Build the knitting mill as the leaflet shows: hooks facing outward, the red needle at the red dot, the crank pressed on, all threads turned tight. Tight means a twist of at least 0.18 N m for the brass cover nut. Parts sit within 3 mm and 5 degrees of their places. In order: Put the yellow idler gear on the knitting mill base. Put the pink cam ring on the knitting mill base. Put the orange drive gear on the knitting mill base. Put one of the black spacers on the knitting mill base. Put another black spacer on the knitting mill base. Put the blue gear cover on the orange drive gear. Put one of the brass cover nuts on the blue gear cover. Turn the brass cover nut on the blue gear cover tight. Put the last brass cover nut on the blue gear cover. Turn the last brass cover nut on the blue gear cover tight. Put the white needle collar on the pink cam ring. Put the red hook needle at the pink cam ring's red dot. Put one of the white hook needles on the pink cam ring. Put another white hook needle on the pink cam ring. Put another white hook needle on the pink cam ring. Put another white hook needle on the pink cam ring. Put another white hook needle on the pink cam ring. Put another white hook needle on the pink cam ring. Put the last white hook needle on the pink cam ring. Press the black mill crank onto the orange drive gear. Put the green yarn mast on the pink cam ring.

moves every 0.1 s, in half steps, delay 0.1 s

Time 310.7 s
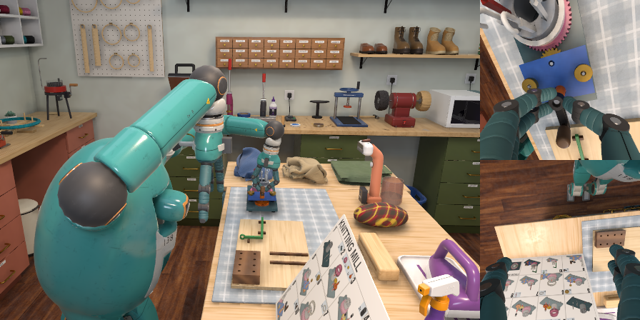C518 R487579432500600501509499600126t500425646i512574647m488574647e449554376 L526641599486599502592514465008t500511642i512488645m488484646e469585634

hold
Lt500467478
L500506500
L500510500
L500514500501502501500
L500518500
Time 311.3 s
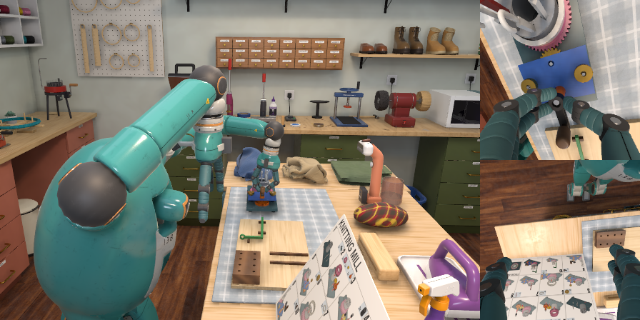C518 R487579432500600501509499600126t500425646i512574647m488574647e449554376 L526641599486599503592514464008t500511642i512488644m488484645e469585633

L500522500
L500524500
L500524500t500464473m500535481
hold
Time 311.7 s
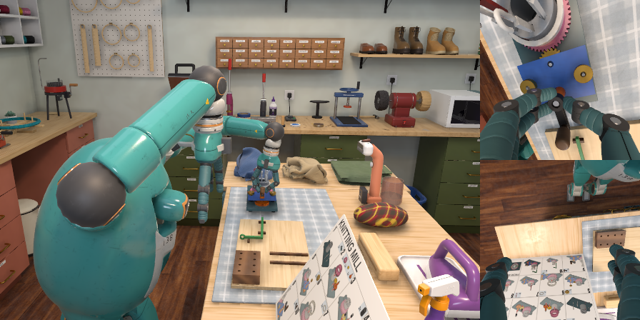C518 R486579432500600501509499600126t500425646i512574647m488574647e449554376 L526642599486599503592515464008t500511642i512488644m488484645e469586633

hold
L499514501
L499508501t500466475
L499502501
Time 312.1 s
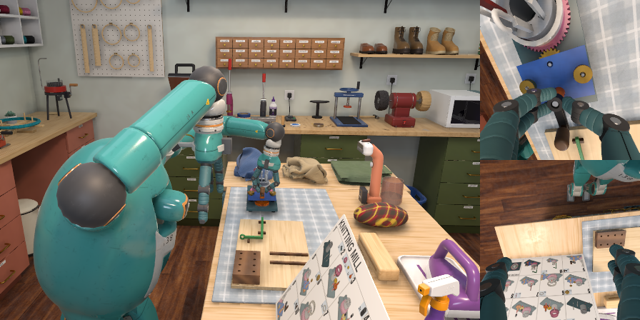C518 R487579432500600501509499600126t500425646i512574647m488574647e449554376 L526642599485599503592515464008t500510641i512488645m488483646e470586633

L499496501
L499496501
L500496500501500499500
hold
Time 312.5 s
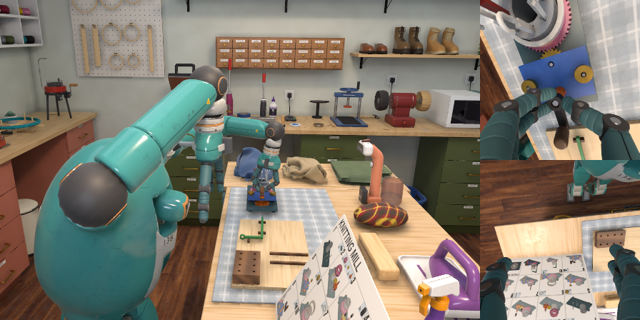C518 R487579432500600501509499600126t500425646i512574647m488574647e449554376 L526641599485599503592515464008t500510641i512487645m488483646e469585633

hold
L500504500
L500506500t500473483i500525487m500529486
L500506500t500490496i500509497m500511497
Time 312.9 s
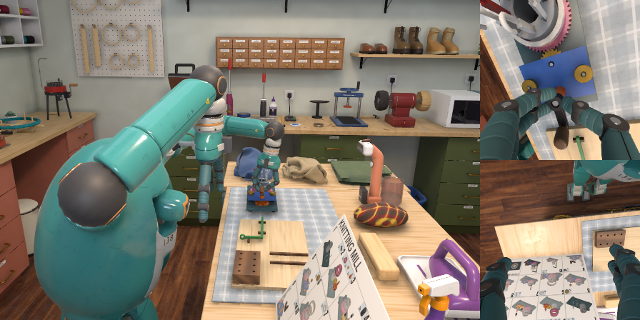C518 R487579432500600501509499600126t500425646i512574647m488574647e449554376 L526642599485599504592515464008t500510641i512487645m488483646e469585633

Lt500501500i500499500m500499500
Lt500502500i500498500m500498500
Lt500502500i500497500m500497500
Lt500503500i500497500m500496500
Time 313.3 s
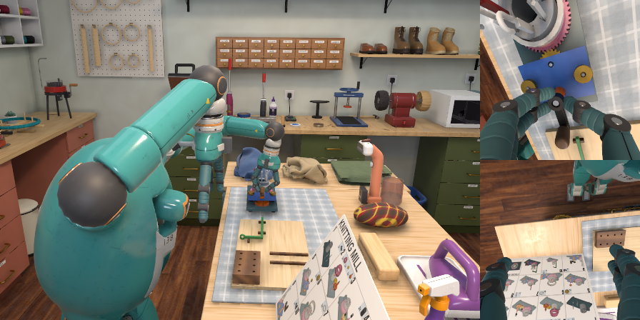C518 R487579432500600501509499600126t500425646i512574647m488574647e449554376 L526642599485599504592515464013t500513642i512485645m488480647e469586633

Lt500508502i500493501m500496500
Lt500511503i500491501
Lt500508503i500494501m500499500
Lt500505502
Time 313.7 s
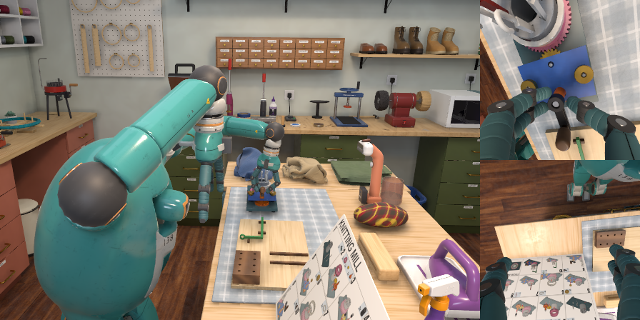C518 R487579432500600501509499600126t500425646i512574647m488574647e449554376 L526642599485599504592515464027t500521644i512478646m488476647e469586633

L501498499
L500486500
L500470500
L500442500
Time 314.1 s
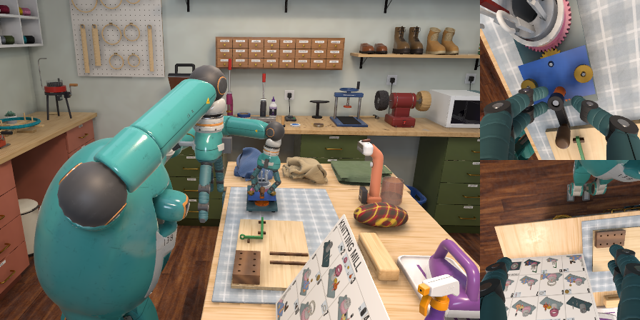C518 R487579432500600501509499600126t500425646i512574647m488574647e449554376 L526640599485599504592515464031t500524645i512477647m488476647e469585633

L499420496500506500500t500496500i500504500m500504500
L495432470499540499500t500495500i500505500m500505500e516476488
L493464442499576496500i500505500m500505500e524484484
L493496426499594496500t500499500i500502500m500502500e528500483
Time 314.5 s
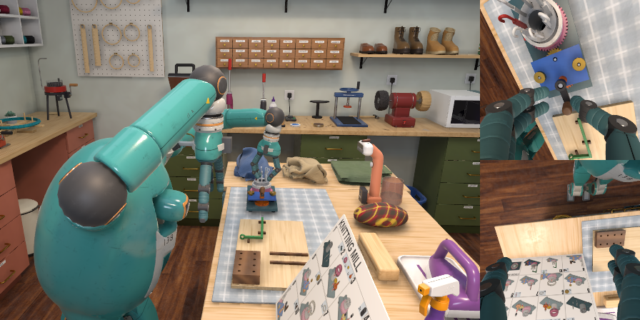C518 R487579432500600501509499600126t500425646i512574647m488574647e449554376 L525626595487599506583514446024t500521645i512480647m488480647e472580631

L493516420497602497500t500491497i500507498m500507498e532512482
L493530420496606498500t500498500i500502500m500502500
L493536420494606500500t500491497i500507498m500507498
L493536420493604498500t500503502i500499501m500499501
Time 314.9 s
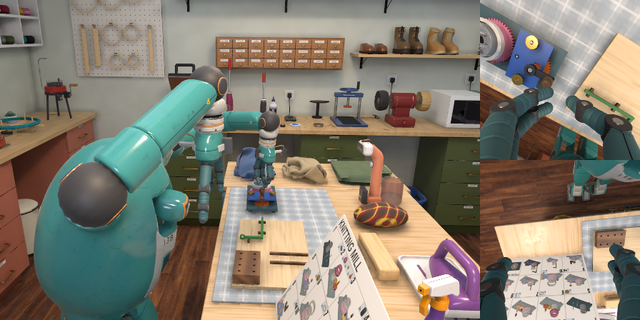C518 R487579432500600501509499600126t500425646i512574647m488574647e449554376 L524630577496599510520511403014t500515644i512484646m488484646e480585627

L493538420494604500500
L493536420494606503500t500504502
L493536420494606503500
L493538420494606503500
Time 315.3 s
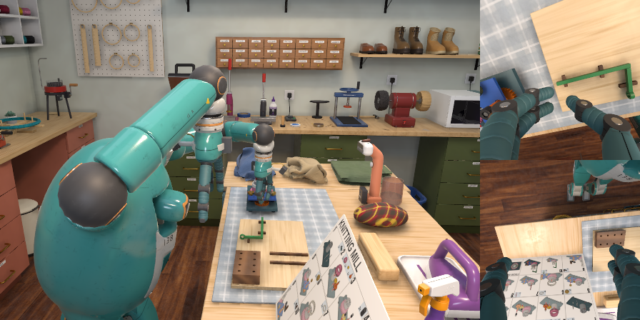C518 R487579432500600501509499600126t500425646i512574647m488574647e449554376 L523638559502600506443506418016t500517646i512484647m488484647e488593620

L494538422496604504500
L494534425497600505500
L497530433497588505500e532520455
L497522452498564504500
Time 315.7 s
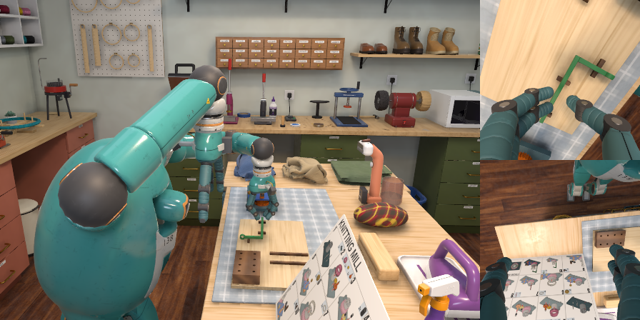C518 R487579432500600501509499600126t500425646i512574647m488574647e449554376 L521646542501600501402501481017t500517646i512484647m488484647e497599609

L497514470499540501500
L499506487500520500500
L500502497500506500500
hold
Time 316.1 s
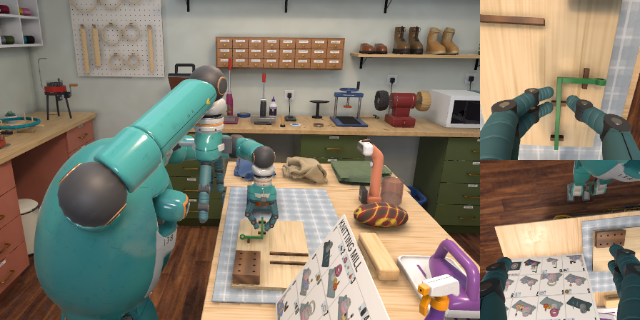C518 R487579432500600501509499600126t500425646i512574647m488574647e449554376 L521648536500600500400500507017t500517646i512484647m488484647e499600606

hold
L501514499
L503528497500498500500
L503532497
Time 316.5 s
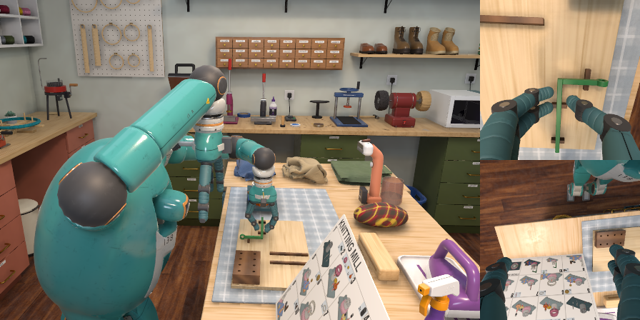C518 R487579432500600501509499600126t500425646i512574647m488574647e449554376 L521652536500600500400500507017t500517646i512484647m488484647e499602606

L501530499
L500520500
hold
L500500500
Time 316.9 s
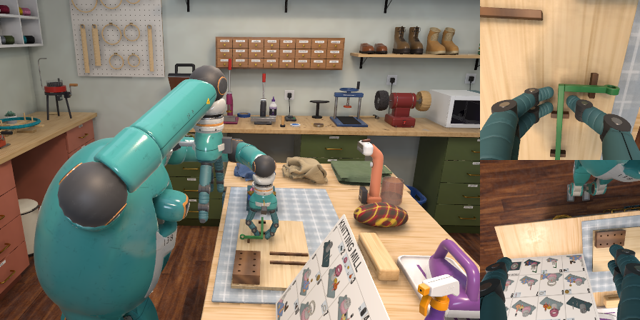C518 R487579432500600501509499600126t500425646i512574647m488574647e449554376 L522656536500600500400500506017t500517646i512484647m488484647e498604606

Lt500495500i500504500m500504500
Li500505500m500505500
Lt500495500i500505500m500505500
Lt500495500i500505500m500505500
Lt500495500i500505500m500505500
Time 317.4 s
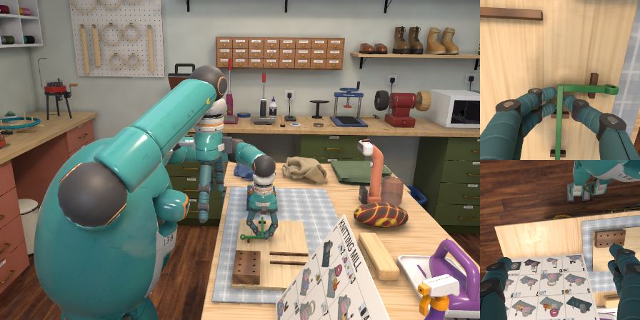C518 R487579432500600501509499600126t500425646i512574647m488574647e449554376 L522656536500600500400500506007t500512646i512488647m488488647e498604606

Lt500499500i500505500m500505500
Lt500491496i500507497m500507497
Lt500473484i500520489m500520489
Lt500460469i500531480m500531480
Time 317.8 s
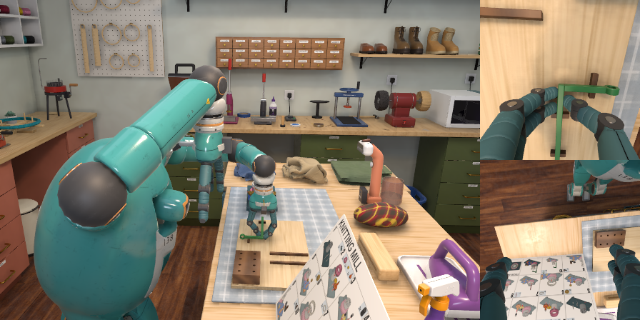C518 R487579432500600501509499600126t500425646i512574647m488574647e449554376 L522656536500600500400500506003t500511646i512491647m488491647e498604606

Lt500458464i500534477m500534477
Lt500459466
Lm500535477
Li500535477
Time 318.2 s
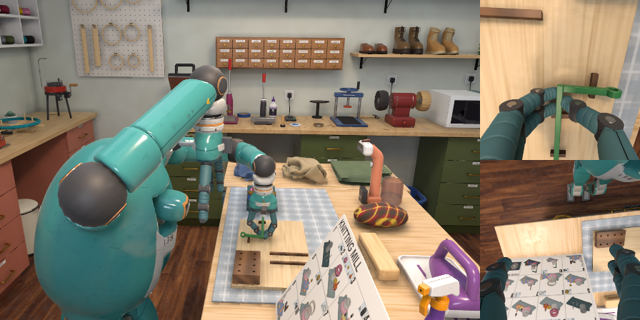C518 R487579432500600501509499600126t500425646i512574647m488574647e449554376 L522656536500600500400500506001t500508644i512491646m488491646e498604606

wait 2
L500488500
L500472500
L499448499
L499430499
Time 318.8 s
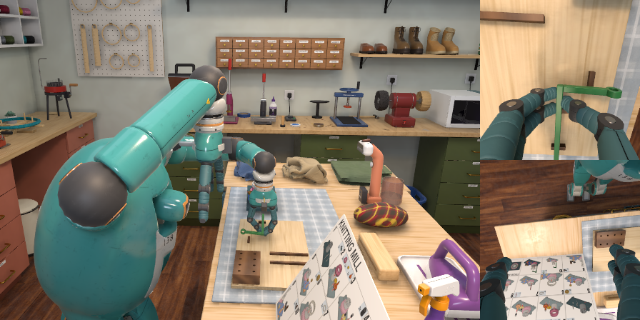C518 R487579432500600501509499600126t500425646i512574647m488574647e449554376 L522649535500600500400500506001t500508644i512491646m488491646e499601606

L499418501e506436500
L499416501e504426502
L500416500e501426499
L500424500e500436497
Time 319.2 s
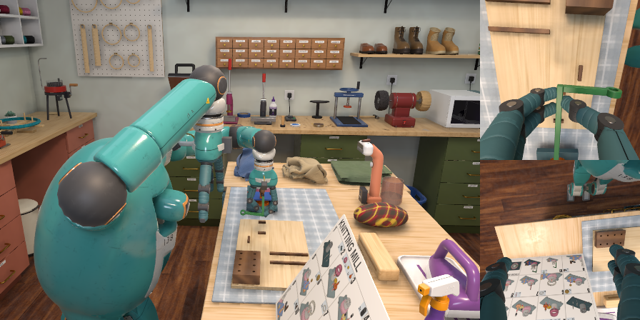C518 R487579432500600501509499600126t500425646i512574647m488574647e449554376 L521631535500600500400500506001t500508644i512491646m488491646e500586605

L500440500t500461468e496446498
L499464501e494460500
L500484500e496476501
hold
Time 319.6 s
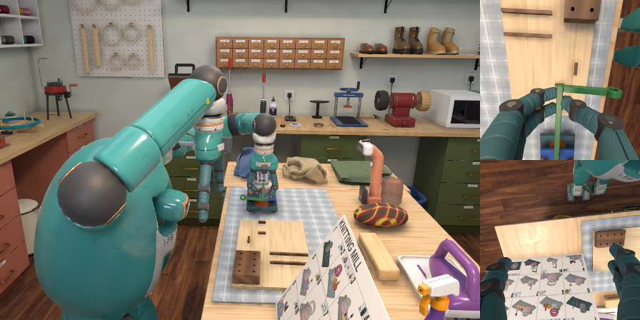C518 R487579432500600501509499600126t500425646i512574647m488574647e449554376 L521622535500600500400500506001t500508644i512491646m488491646e499577605

L500500500
hold
L500498503
L496498517499496501500
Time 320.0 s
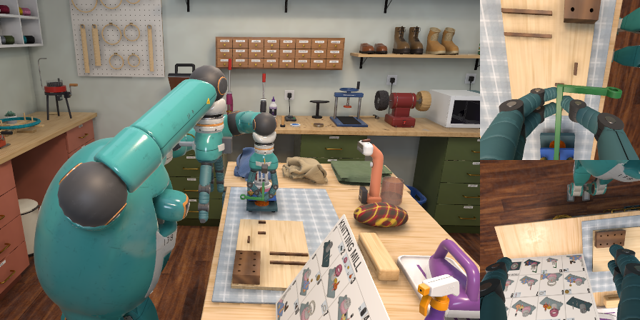C518 R487579432500600501509499600126t500425646i512574647m488574647e449554376 L521622536500600500400500506001t500508644i512491646m488491646e499577605

L492496536497490500500
L489494550494486500500
L485492559493484501500
L483490568490482501500
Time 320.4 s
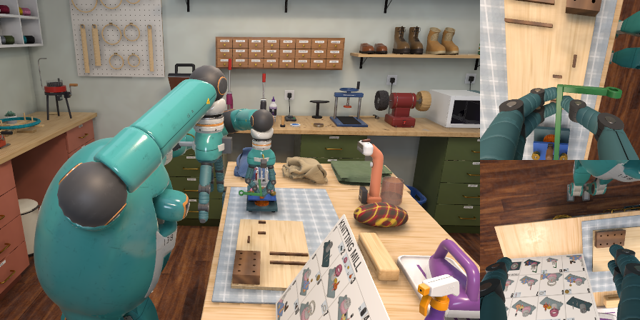C518 R487579432500600501509499600126t500425646i512574647m488574647e449554376 L519620546500600496400500497001t500508644i512491646m488491646e491576616

L483488574489480499500
L481488584486476499500
L480488588485474498500
L479488591482474498500
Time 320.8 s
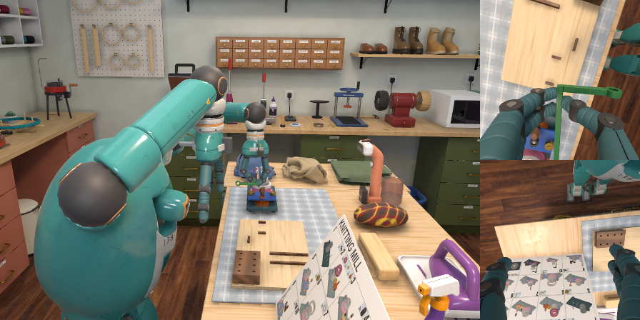C518 R487579432500600501509499600126t500425646i512574647m488574647e449554376 L515618564503599486402500479001t500508644i512491646m488491646e469572631

L481488592480472496500
L481486595478470493500
L482486597475468490500e350436503
L483488598475466487500
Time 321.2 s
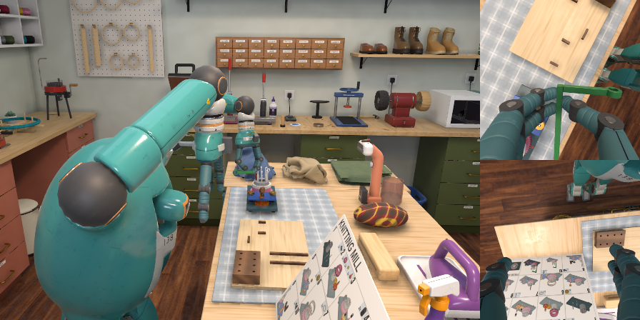C518 R487579432500600501509499600126t500425646i512574647m488574647e449554376 L511615585513595471409500458001t500508644i512491646m488491646e437560637

L488488597474466486500
L491490594475466484500
L493492592476466482500t500461469m500535476
L497494586476466479500
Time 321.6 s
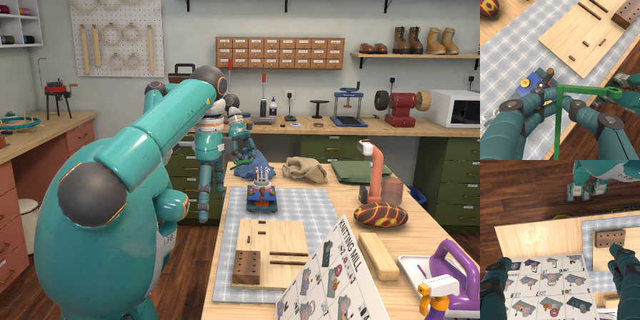C518 R487579432500600501509499600126t500425646i512574647m488574647e449554376 L509612605534585460423500436001t500508644i512491646m488491646e415553632

L498496582476466476500
L504498577477466475500
L507500571479464473500
L512502564479466471500
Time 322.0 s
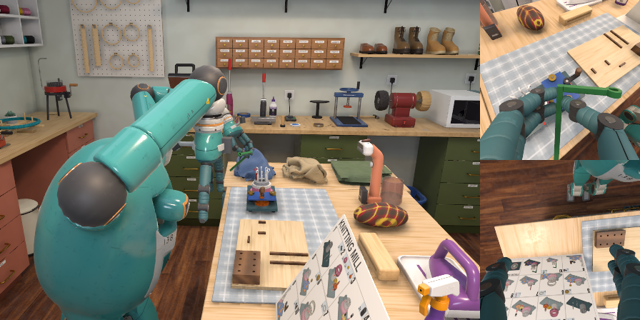C518 R487579432500600501509499600126t500425646i512574647m488574647e449554376 L510612623560569459443500418001t500508644i512491646m488491646e403557630

L514504560480466469500
L517504552483466469500
L519504545486468469500e479532500
L519506534491476475500e492516500
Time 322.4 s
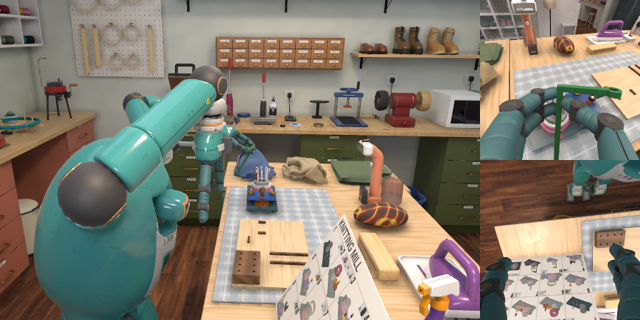C518 R487579432500600501509499600126t500425646i512574647m488574647e449554376 L514612635583547469465499406001t500508644i512491646m488491646e397566631

L510504518496486487500e499508501
hold
hold
hold
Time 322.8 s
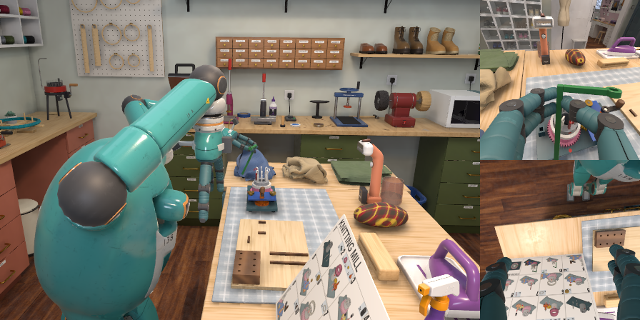C518 R487579432500600501509499600126t500425646i512574647m488574647e449554376 L515612637587541474471500404001t500508644i512491646m488491646e396567631

hold
L504504504503494503500
L505508509507486507500
L505508509509480508500
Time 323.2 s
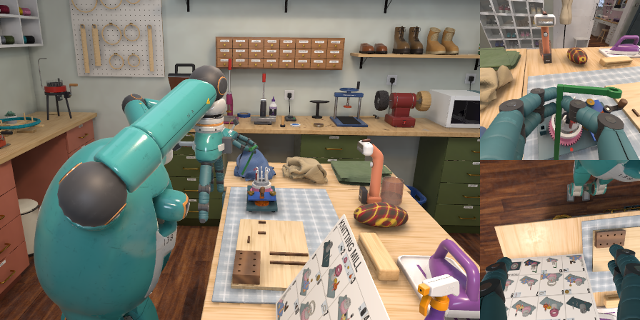C518 R487579432500600501509499600126t500425646i512574647m488574647e449554376 L516613639587544479476502403001t500508644i512491646m488491646e397564630

L505508512510478505500
L506508516510478502500e502486493
L508508515510476499500e504488496
L508506515510474496500t500461470i500536476m500536475
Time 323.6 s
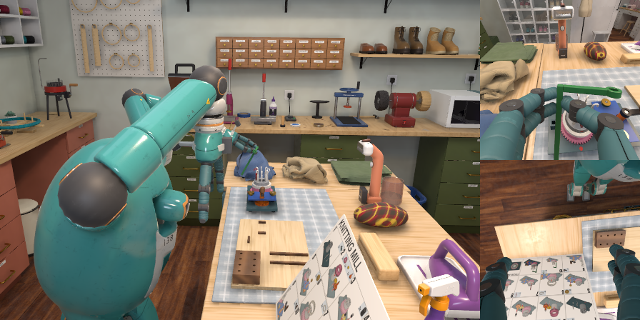C518 R487579432500600501509499600126t500425646i512574647m488574647e449554376 L517615642589546498493509401001t500508644i512491646m488491646e398560629

L508504515509476492500
L509504513508480488500
L511502512506484486500e509508508
L512502511504486483500e508516512
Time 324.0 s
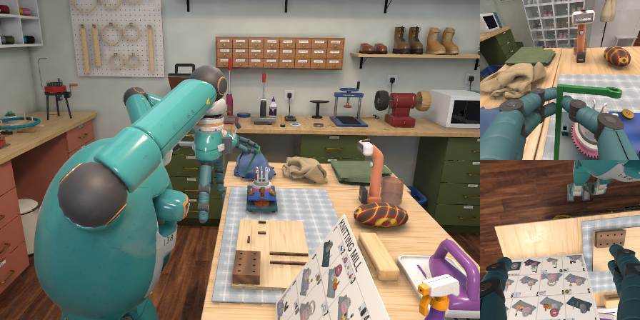C518 R487579432500600501509499600126t500425646i512574647m488574647e449554376 L519615645591538514509515402001t500509644i512491646m488491646e400559629

L511502509501490480500e502530514
L510500505498494477500e496544514
L510500502498498477500e494550514
L510498502496502477500e491558511
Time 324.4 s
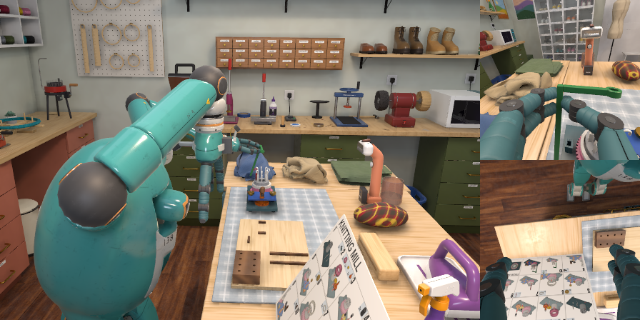C518 R487579432500600501509499600126t500425646i512574647m488574647e449554376 L522615647595523519516513402001t500509644i512491646m488491646e399568632

L508498500494506476500e490562509
L507502499494510478500e488564505
L506500497493510480500e493550504
L506502497492512483500e504528504
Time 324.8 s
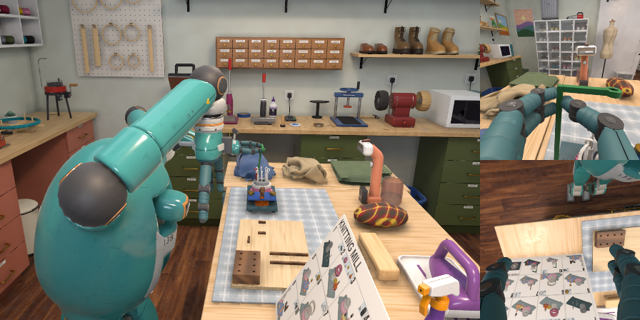C518 R487579432500600501509499600126t500425646i512574647m488574647e449554376 L524615646599507512512505401001t500509644i512491646m488491646e397581634

L503500497494512487500e511504506
L500502497496508493500
hold
hold
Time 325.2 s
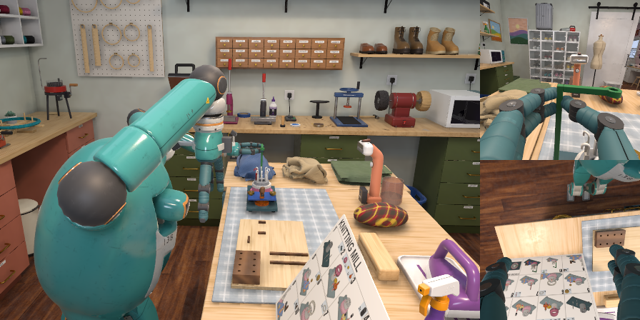C518 R487579432500600501509499600126t500425646i512574647m488574647e449554376 L524615645600501506506501400001t500509644i512491646m488491646e399581635

L501500499
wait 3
L500504497t500462471
L500508497e507490502
L500510494500500503500e510486502
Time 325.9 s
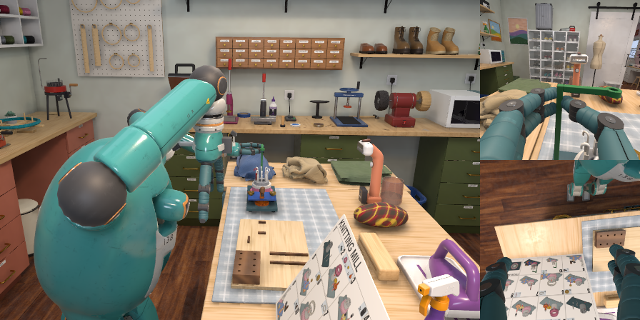C518 R487579432500600501509499600126t500425646i512574647m488574647e449554376 L524615645600501506506501400001t500509644i512491646m488491646e400581635

L500510494e510488502
L500508497e511490503
L501510499e512490505
L500510500e511490503
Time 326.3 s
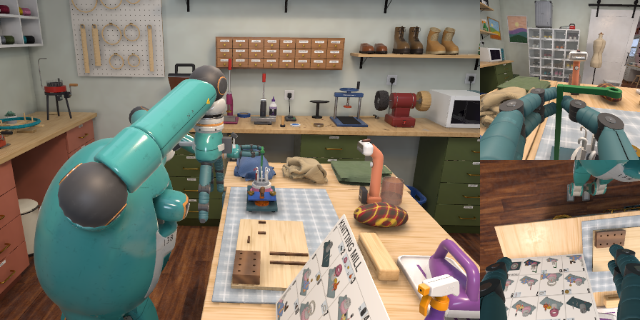C518 R487579432500600501509499600126t500425646i512574647m488574647e449554376 L524617644600502506506501400001t500509644i512491646m488491646e402578636

L500510500e514488504
L500510500e514486504
L500510500e514488504
L500510500e515488502
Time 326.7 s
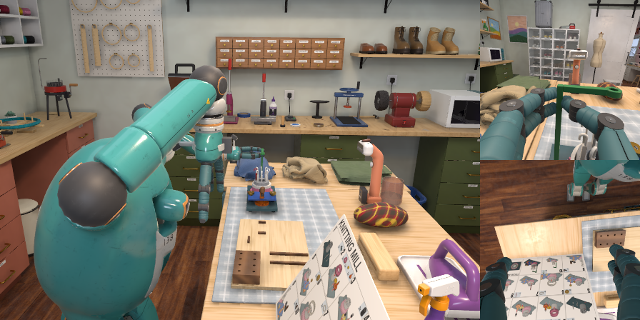C518 R487579432500600501509499600126t500425646i512574647m488574647e449554376 L524620644600502506506502400001t500509644i512491646m488491646e405575637

L500510500e515488502
L500510500e517488504
L499510501e517490504
L499512501e517490504
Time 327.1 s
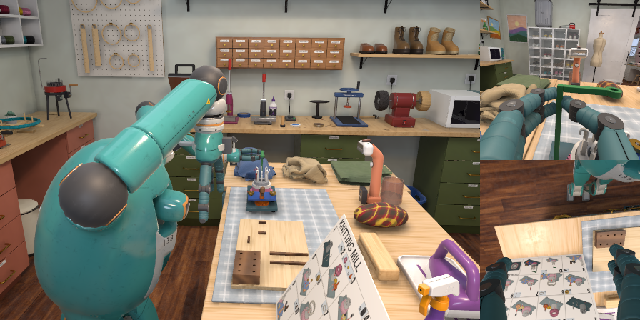C518 R487579432500600501509499600126t500425646i512574647m488574647e449554376 L524622644600502506506502400001t500509644i512491646m488491646e409573637

L501512501e520490504
L501510501e518490502
L500512500e518492502
L500510500e517492504
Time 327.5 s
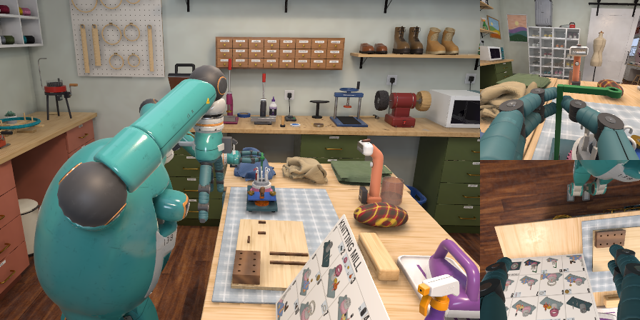C518 R487579432500600501509499600126t500425646i512574647m488574647e449554376 L524625644600502506506501400001t500509644i512491646m488491646e413571638

L500506500e513492502
hold
hold
hold
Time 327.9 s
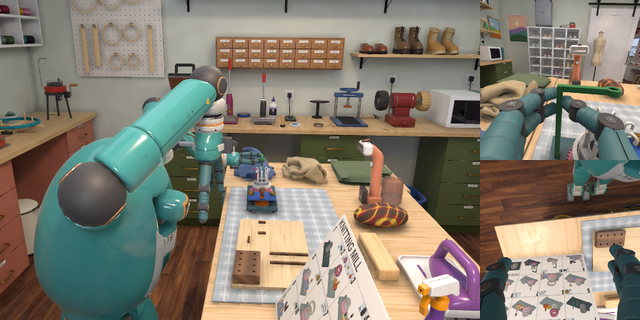C518 R487579432500600501509499600126t500425646i512574647m488574647e449554376 L524625644600502506506502400001t500509644i512491646m488491646e415570638

hold
Lt500475486i500524487m500524487
Lt500495498i500505498m500505498
Lt500501500i500499500m500499500
Lt500502499i500497500m500497500
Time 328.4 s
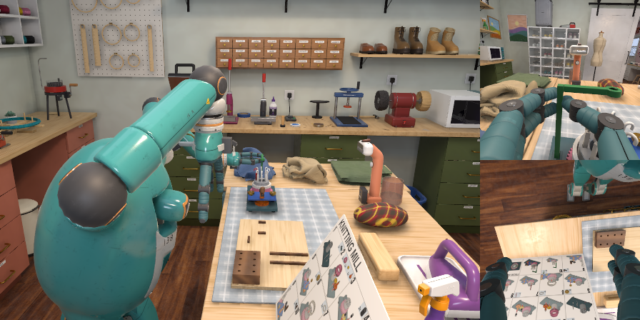C518 R487579432500600501509499600126t500425646i512574647m488574647e449554376 L524625644600502506506502400003t500510645i512490646m488490646e415570638

Lt500502499i500497500m500497500
Lt500505500i500494500m500494500
Lt500511501i500491500m500491500
Lt500509501
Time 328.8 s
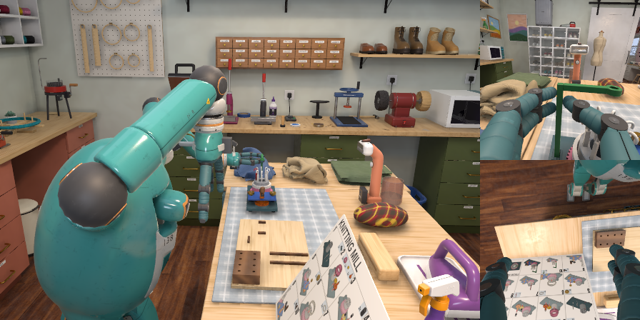C518 R487579432500600501509499600126t500425646i512574647m488574647e449554376 L524626644600502506506501400011t500514645i512486647m488486647e415570638

hold
hold
L496500501
L483500502e496488496
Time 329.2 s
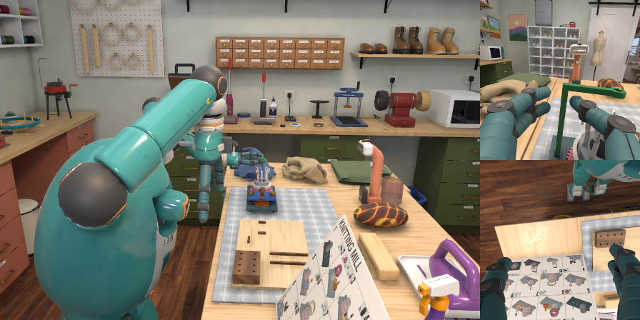C518 R487579432500600501509499600126t500425646i512574647m488574647e449554376 L524626644600502506506501400026t500522645i512479647m488479647e414570638

L466500501e491476492
L452496500e484468488
L442484498t500507500i500493500m500493500e476460482
L438470488t500513500i500487500m500487500e465452473
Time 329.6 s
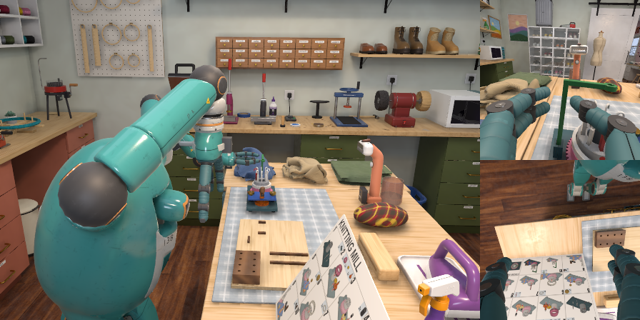C518 R487579432500600501509499600126t500425646i512574647m488574647e449554376 L515625644600502506506501400026t500522645i512479647m488479647e411563635

L443460484t500506500i500494500m500494500e464448465
L458466486t500510500i500490500m500490500e479454471
L476478492t500508500i500492500m500491500e494468481
L492490497501500499500i500492500m500492500
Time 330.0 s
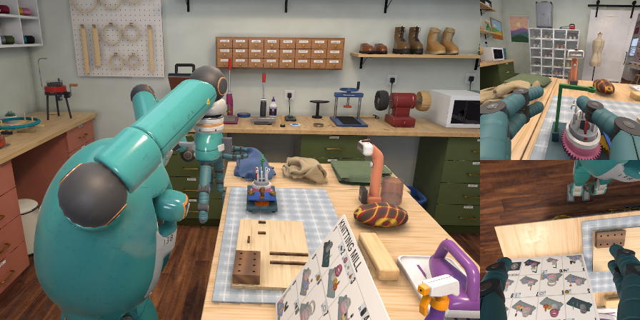C518 R487579432500600501509499600126t500425646i512574647m488574647e449554376 L505617641600502506506501400047t500533646i512469647m488469647e405553629

hold
hold
L500500500
L503502500t500499500i500501500m500501500
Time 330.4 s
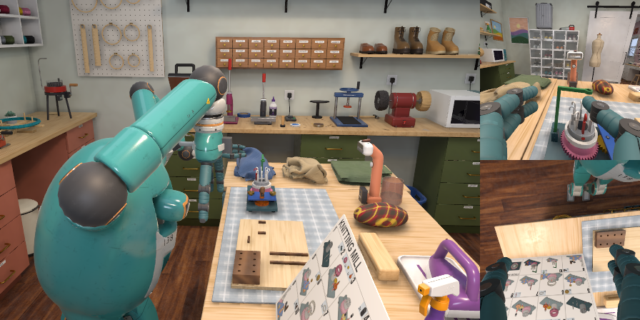C518 R487579432500600501509499600126t500425646i512574647m488574647e449554376 L504617641600502506506502400059t500539646i512462647m488463647e405553629

L510508502501502501500t500495500i500504500m500504500e519502507
L519518507501506501500t500494500i500506500m500506500e540502515
L532530509504510502500i500504500m500503500e562510525
L539534511506510500500t500496499i500504499m500504499e564518526
